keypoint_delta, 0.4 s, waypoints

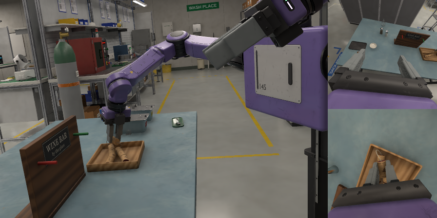R -219 349 1149, -23 95 19, 85 11 51, 22. L 72 34 481, -85 52 5, 8 3 100, 94. Base. Camera 409, -2 22 98, 100 9 0

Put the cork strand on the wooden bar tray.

R511502500520503515483498491 L500500500
